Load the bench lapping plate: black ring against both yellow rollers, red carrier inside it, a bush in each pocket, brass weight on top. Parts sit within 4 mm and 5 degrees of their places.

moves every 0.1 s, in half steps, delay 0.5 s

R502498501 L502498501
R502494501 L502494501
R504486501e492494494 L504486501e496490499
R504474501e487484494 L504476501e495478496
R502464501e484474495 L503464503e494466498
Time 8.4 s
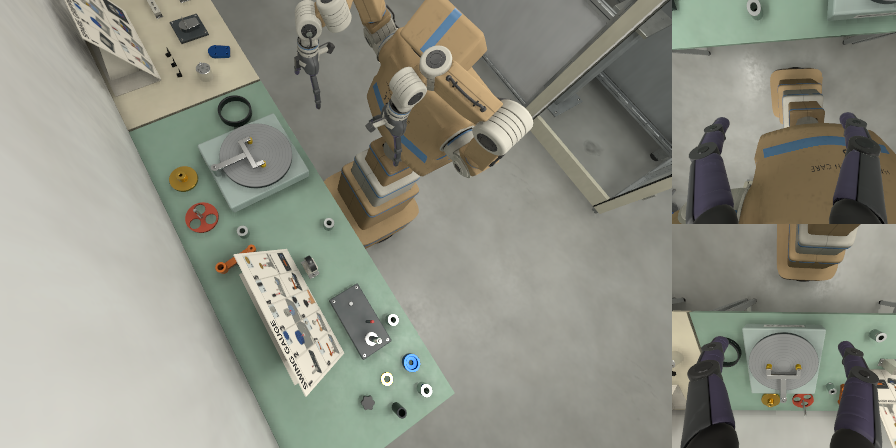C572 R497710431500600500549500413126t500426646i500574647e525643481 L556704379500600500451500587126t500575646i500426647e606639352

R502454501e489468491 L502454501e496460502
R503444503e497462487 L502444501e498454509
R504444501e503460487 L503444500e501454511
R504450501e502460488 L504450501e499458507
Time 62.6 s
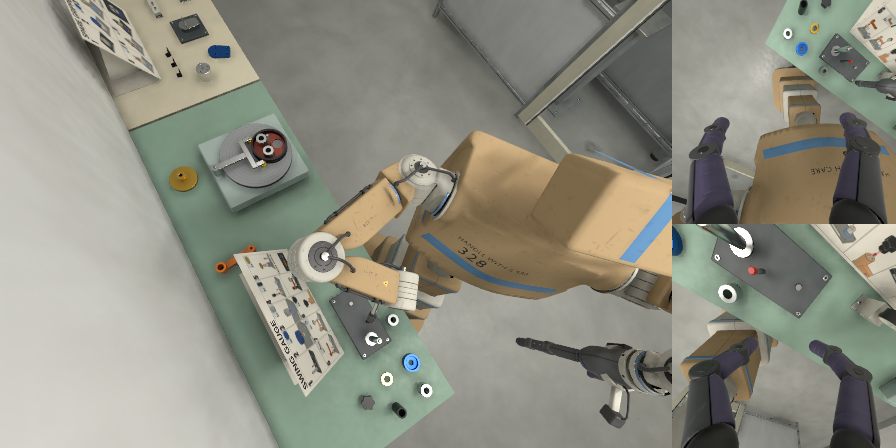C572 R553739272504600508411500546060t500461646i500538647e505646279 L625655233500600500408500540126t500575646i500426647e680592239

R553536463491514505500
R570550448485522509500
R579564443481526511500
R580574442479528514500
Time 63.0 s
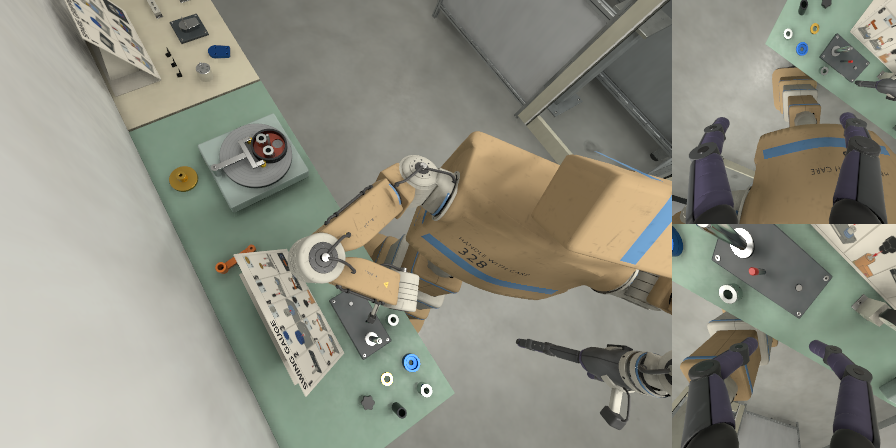C572 R553739271504600508411499546060t500461646i500538647e505646279 L625655232500600500408500540126t500575646i500426647e680592239

R570582451480526512500
R557588461484520510500
R534574476491512505500
R513550490
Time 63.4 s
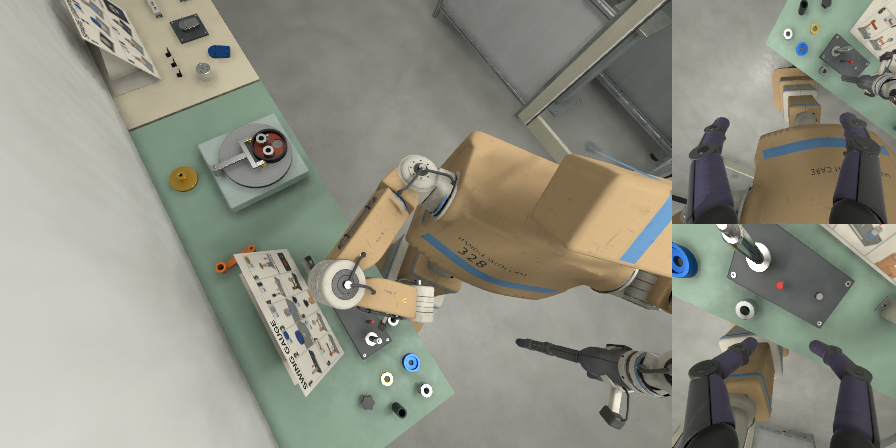C572 R562746264500600503416499554060t500461646i500538647e516652269 L625655232500600500408500540126t500575646i500426647e680592239

R501528498
hold
hold
hold
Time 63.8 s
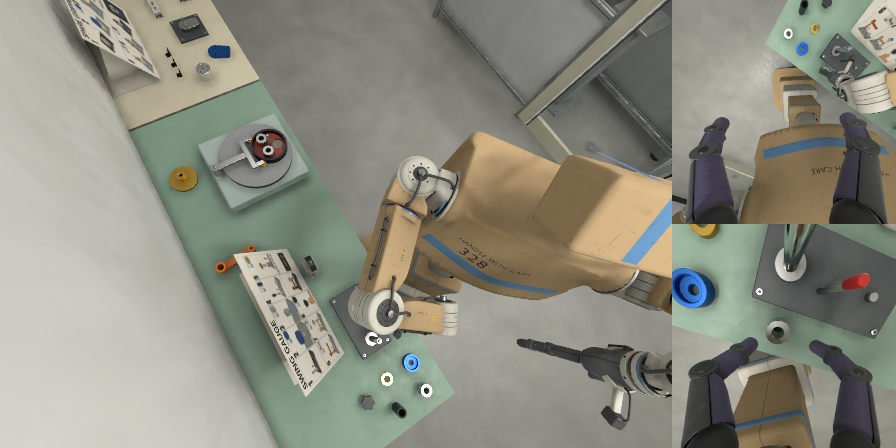C572 R577766252491599492427499568060t500461646i500538647e537667258 L626655232500600500408500540126t500575646i500426647e680592239

R502512501t500505500i500495500
R502526501
R500534503t500505500i500495500
R500532503t500505500i500495500
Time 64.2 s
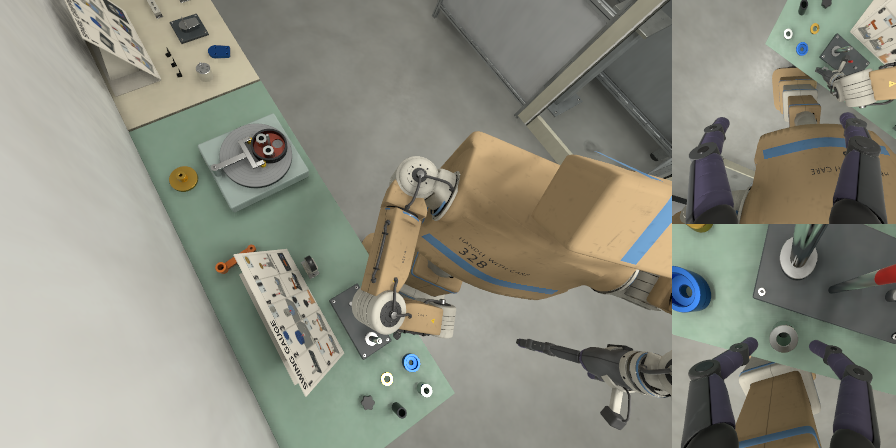C572 R578771251490599491428500569060t500461646i500538647e540673258 L625655232500600500408500540126t500575646i500426647e680592239

R500518503t500505500i500495500
Rt500505500i500495500
Rt500505500i500495500
Rt500505500i500495500
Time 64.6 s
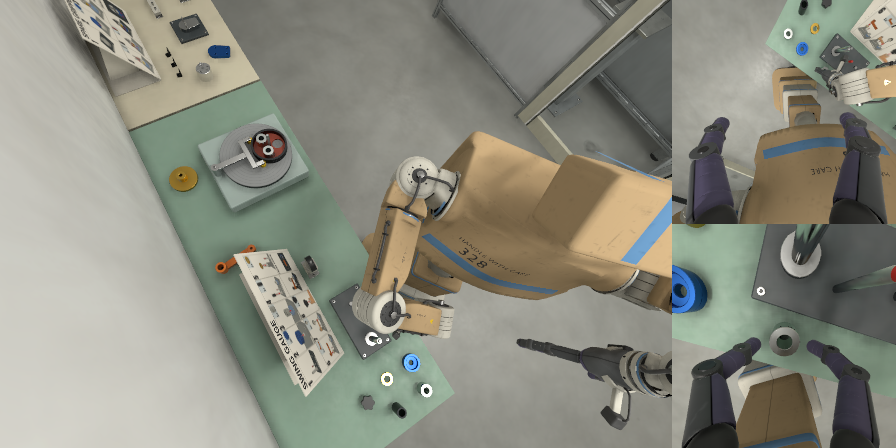C572 R578775251490599491428500569052t500465646i500534647e541675258 L626655232500600500408500540126t500575646i500426647e680592239

Rt500505500i500495500
Rt500505498i500493498
Rt500516495i500477492
Rt500526489i500463482
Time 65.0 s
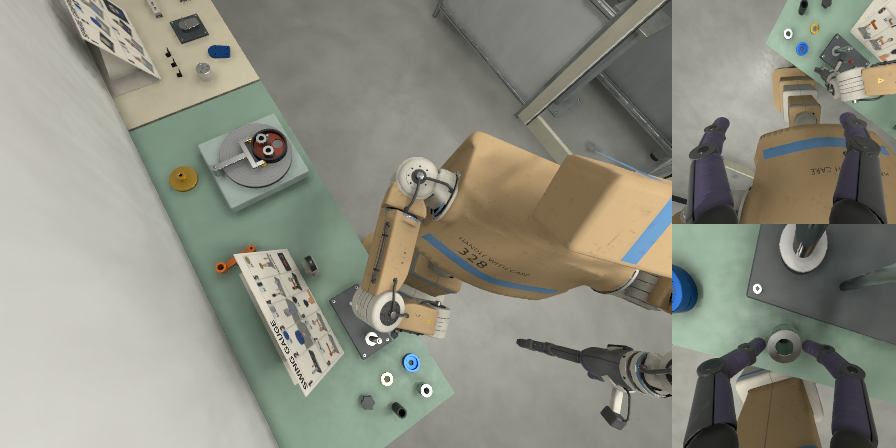C572 R578778251491599490428500569041t500471646i500529647e541678259 L626655232500600500408500540126t500575646i500426647e680592239

Rt500528487i500459479
Rt500529487i500459479
R502492501
R502474501e501476493
R502450501
R500416503
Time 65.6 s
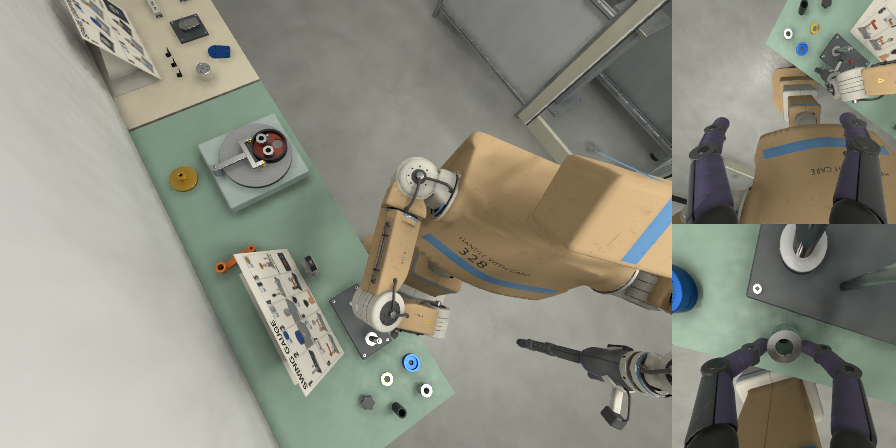C572 R578778251491599490428500569033t500475646i500525646e541678259 L626655232500600500408500540126t500575646i500426647e680592239

R500386503e494406488
R493376502e496378492 Le498502496
R486382504e490374502
R474412507e479408514
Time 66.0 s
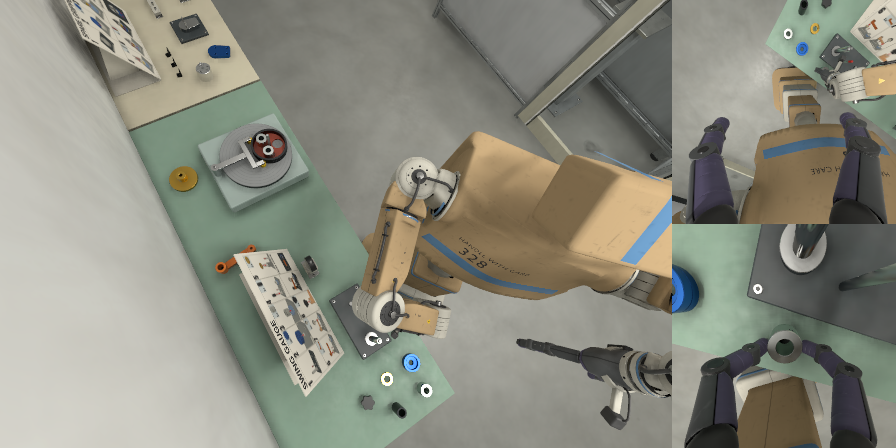C572 R578777251491599490428500569033t500476645i500525646e541676258 L626655232500600500408500540126t500575646i500426647e680592239

R467448509e468450518
R475480508e476482511
R489490504500500500500
hold
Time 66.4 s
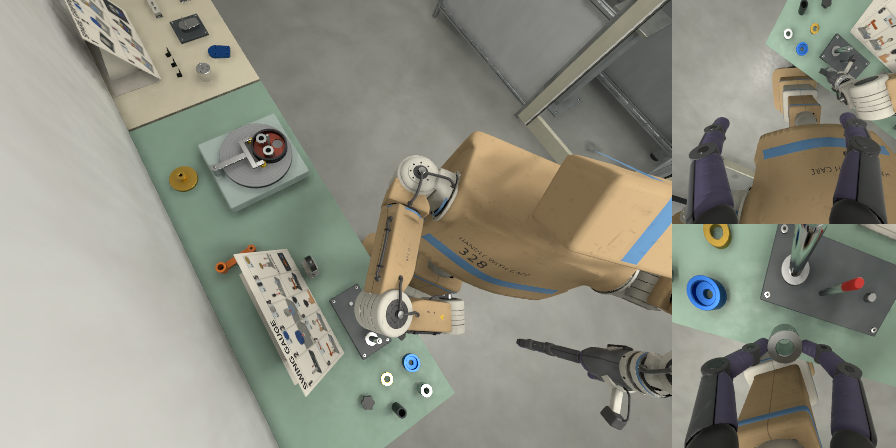C572 R577757251491599490428500569033t500476645i500525646e540658256 L626655232500600500408500540126t500575646i500426647e680592239

hold
hold
B499498500
L500498503 B496495500
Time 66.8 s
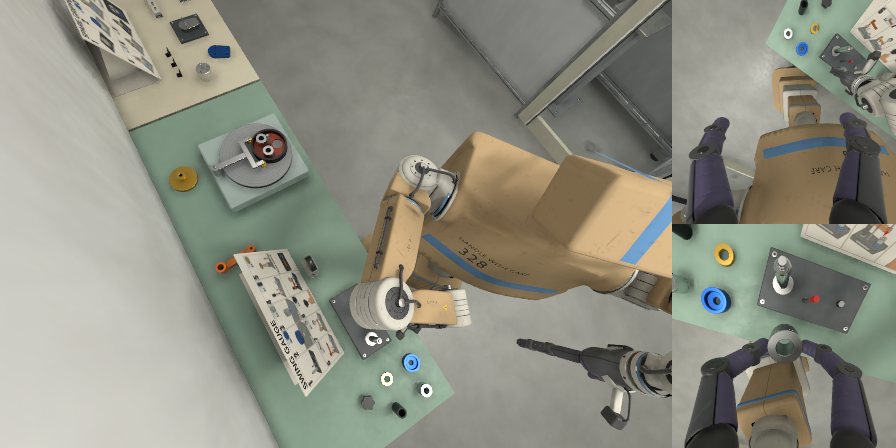C572 R572744252491599490428500569033t500476645i500525646e535645259 L625655232500600500408500540126t500575646i500426647e680592239

B494491500
B491487500
B488484500
B485480500
